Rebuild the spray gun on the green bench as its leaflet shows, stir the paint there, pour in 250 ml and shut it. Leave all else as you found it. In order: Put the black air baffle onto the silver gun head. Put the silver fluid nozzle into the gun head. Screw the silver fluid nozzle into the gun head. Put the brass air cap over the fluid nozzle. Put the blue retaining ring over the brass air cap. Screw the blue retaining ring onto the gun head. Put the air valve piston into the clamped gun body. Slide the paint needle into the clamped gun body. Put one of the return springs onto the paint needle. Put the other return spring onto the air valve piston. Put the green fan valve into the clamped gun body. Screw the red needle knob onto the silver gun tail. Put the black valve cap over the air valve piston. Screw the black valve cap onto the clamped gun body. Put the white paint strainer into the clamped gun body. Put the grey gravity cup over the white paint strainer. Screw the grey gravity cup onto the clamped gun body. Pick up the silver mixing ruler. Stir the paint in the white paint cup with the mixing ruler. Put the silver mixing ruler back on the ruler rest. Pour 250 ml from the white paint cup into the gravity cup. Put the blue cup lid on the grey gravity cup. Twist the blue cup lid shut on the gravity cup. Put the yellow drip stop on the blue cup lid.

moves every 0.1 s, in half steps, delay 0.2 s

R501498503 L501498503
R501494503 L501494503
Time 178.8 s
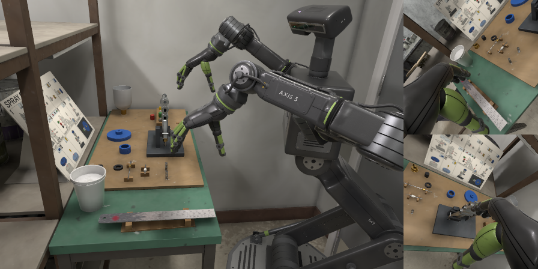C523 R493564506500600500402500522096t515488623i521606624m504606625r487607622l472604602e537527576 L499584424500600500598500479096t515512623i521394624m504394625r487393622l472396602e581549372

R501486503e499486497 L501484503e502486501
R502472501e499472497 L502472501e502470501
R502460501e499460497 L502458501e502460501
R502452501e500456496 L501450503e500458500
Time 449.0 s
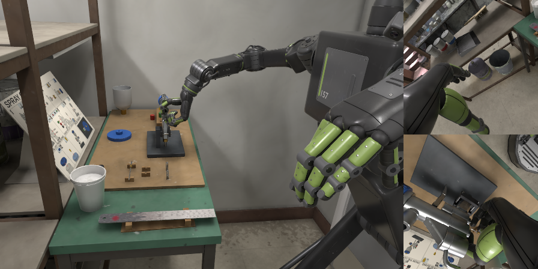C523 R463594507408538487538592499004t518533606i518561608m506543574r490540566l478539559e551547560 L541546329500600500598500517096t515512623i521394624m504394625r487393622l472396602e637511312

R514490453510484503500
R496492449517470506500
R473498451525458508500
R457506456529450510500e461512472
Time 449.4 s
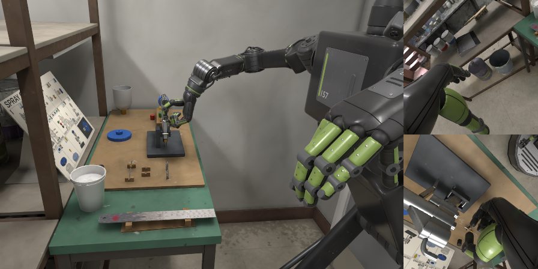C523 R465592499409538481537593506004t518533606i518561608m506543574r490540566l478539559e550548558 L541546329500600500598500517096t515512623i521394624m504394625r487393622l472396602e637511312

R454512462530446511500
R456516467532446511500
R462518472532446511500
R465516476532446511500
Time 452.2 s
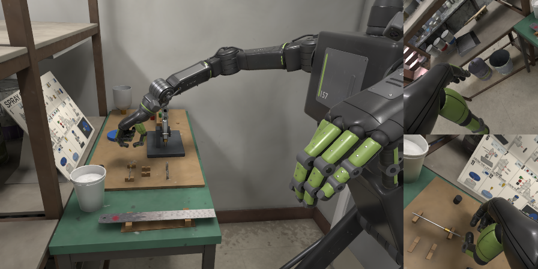C523 R440614482501600492401500488004t518533606i518561608m506543574r490540566l478539559e522546535 L541546329500600500598500517096t515512623i521394624m504394625r487393622l472396602e637511312

hold
R502510501500500500500
R501524503
R501536503501500498500
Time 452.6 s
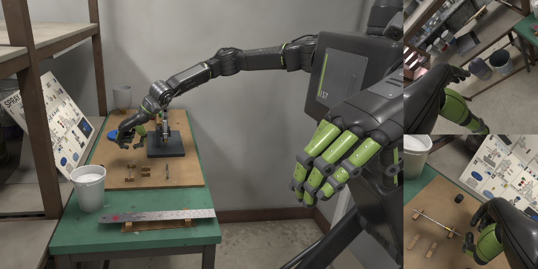C523 R440615482500600493401499486004t518533606i518561608m506543574r490540566l478539559e522546534 L541546329500600500598500517096t515512623i521394624m504394625r487393622l472396602e637511312

R499538502
R503536499
R503530499
R502524501
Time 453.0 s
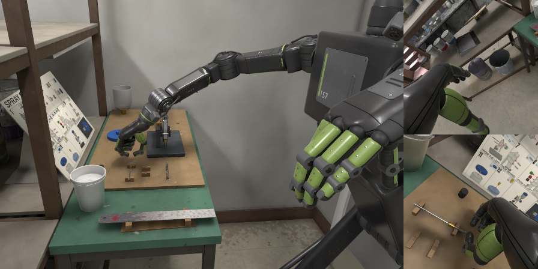C523 R440622482501600494401501486004t518533606i518561608m506543574r490540566l478539559e522549532 L541546329500600500598500517096t515512623i521394624m504394625r487393622l472396602e637511312

R502516501
R503506499
R502502501
hold
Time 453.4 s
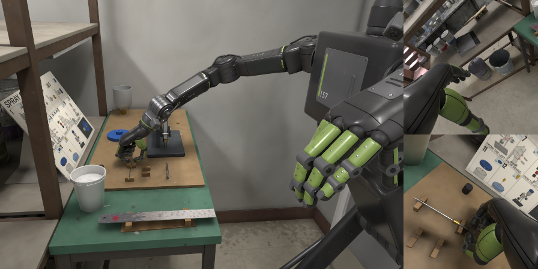C523 R440627482501600494401500486004t518533606i518561608m506543574r490540566l478539559e522552530 L541546329500600500598500517096t515512623i521394624m504394625r487393622l472396602e637511312

hold
Rt500504500i501495500
hold
Ri501495500
Rt499502500i500495499
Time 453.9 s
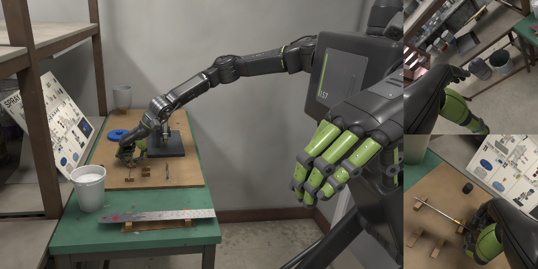C523 R440628482501600494401500486003t518533606i518560608m506543574r490540566l478539559e522552530 L541546329500600500598500517096t515512623i521394624m504394625r487393622l472396602e637511312

Ri500495499
Rt499502500
Rt500504500i500501500
Rt501501499i501498499m500500499
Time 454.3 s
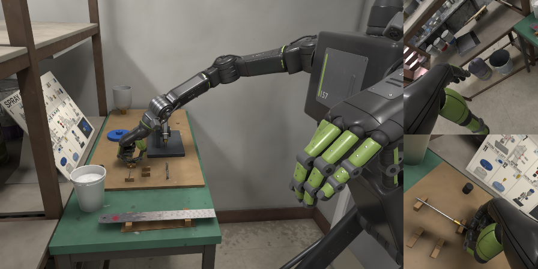C523 R440628482501600494401500486000t518537606i519554608m506543574r490540566l478539559e522552530 L541546329500600500598500517096t515512623i521394624m504394625r487393622l472396602e637511312

Rt501503497i501496497m500500497r500500498l501500498
Ri501494497r500500497
Rt501504498i501494497m500500497l501500497
Rt501505498i501494497m500500497r500500497
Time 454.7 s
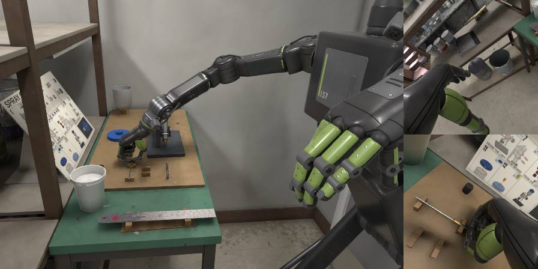C523 R440628482501600494401500486000t518539606i519553608m506543573r490540566l479539559e522552530 L541546329500600500598500517096t515512623i521394624m504394625r487393622l472396602e637511312

Rt501506497m500500497r500500497l500500498
Rt501507497i501493496m500500497r500500497l500500498
Rt501508496m500500497r500500497l500501498
hold
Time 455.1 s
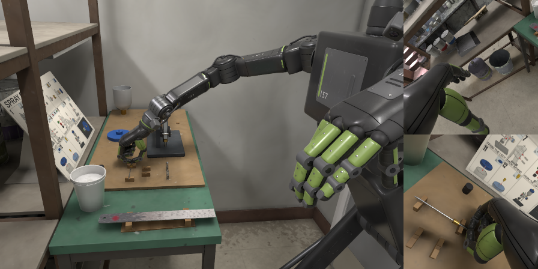C523 R440628482501600494401500486000t518538606i520552608m506543569r490540562l479539556e522552530 L541546329500600500598500517096t515512623i521394624m504394625r487393622l472396602e637511312

Rt500507496i500492495m500500497r500501497l500501498
hold
hold
Rm500501498r500501499l500501499
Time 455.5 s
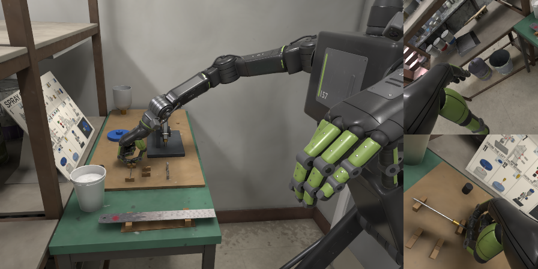C523 R440628482501600494401500486000t518539606i521552608m506543566r490540559l479540553e522552530 L541546329500600500598500517096t515512623i521394624m504394625r487393622l472396602e637511312

hold
hold
Rt501507496m500501499r499501499l500500499
hold
hold
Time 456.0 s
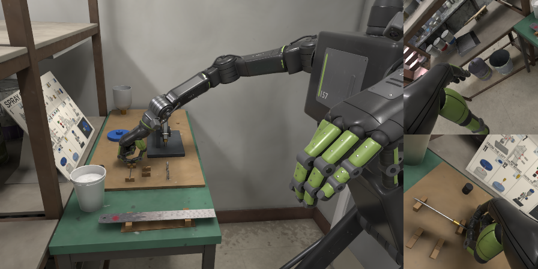C523 R440628482501600494401500486000t518539606i520552608m506545563r490542556l478542551e522552530 L541546329500600500598500517096t515512623i521394624m504394625r487393622l472396602e637511312

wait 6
R502494501
R502478501
R502460501498502499500
R501462503489516499500
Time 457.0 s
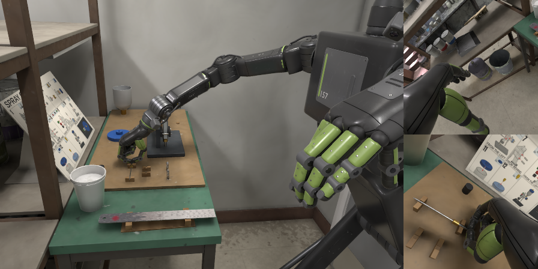C523 R440627482501600494401500486000t518539606i520552608m506545562r490542556l478541551e522552530 L541546329500600500598500517096t515512623i521394624m504394625r487393622l472396602e637511312

R501476503479532498500
R502486501470542497500
R500486500469548496500
R501484498467552495500
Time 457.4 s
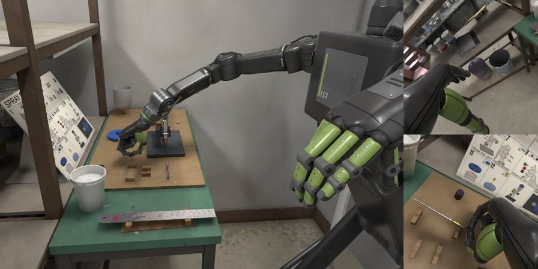C523 R440621481501599483400501502000t518539606i520552608m506545562r490542556l478541551e523550533 L541546329500600500598500517096t515512623i521394624m504394625r487393622l472396602e637511312

R504484497466552497500
R506484496466552497500
R506486496464552496500
R507486495464552496500
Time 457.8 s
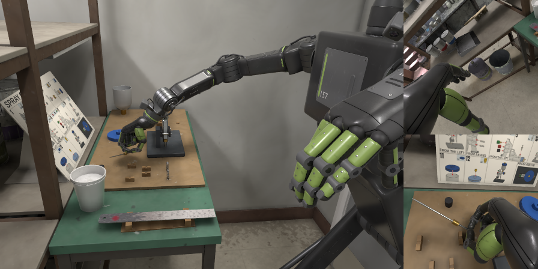C523 R440618480493592461408509538000t518539606i520552608m506545562r490542556l478541551e525553535 L541546329500600500598500517096t515512623i521394624m504394625r487393622l472396602e637511312

R510486494466552497500
R511486492466552497500
R512486493466552497500
R515486492464552496500
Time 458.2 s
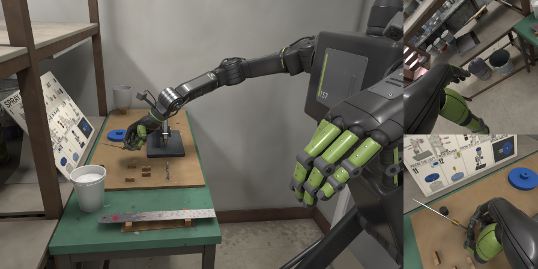C523 R441615478476579444429525566000t518539606i520552608m506545562r490542556l478541551e528556537 L541546329500600500598500517096t515512623i521394624m504394625r487393622l472396602e637511312

R518486491464552496500
R518486491466552497500
R520486492467552495500
R524486492465552494500
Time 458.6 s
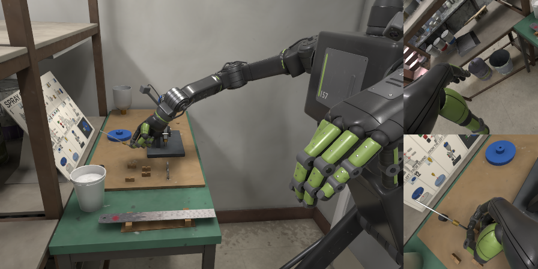C523 R443611476455565439458545579000t518539606i520552608m506545562r490542556l478541551e530560537 L541546329500600500598500517096t515512623i521394624m504394625r487393622l472396602e637511312

R529484492464552496500
R533482492466552497500
R537482494466552497500
R541482494466552497500e508514497
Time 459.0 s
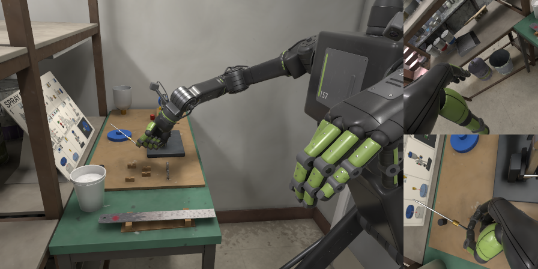C523 R446608474437553444487564576000t518539606i520552608m506545562r490542556l478541551e531564536 L541546329500600500598500517096t515512623i521394624m504394625r487393622l472396602e637511312

R545480495464552496500
R550474498464552496500
R556468499466552497500
R558460500466552497500
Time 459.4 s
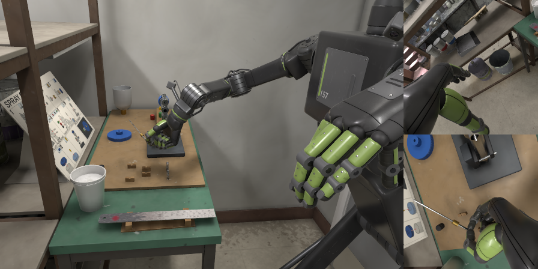C523 R456604473417542463518583553000t518539606i520552608m506545562r490542556l478541551e533567536 L541546329500600501598499517096t515512623i521394624m504394625r487393622l472396602e637511312

R555454501469548496500
R543450503473540496500
R529452505479532498500
R514464512485524499500
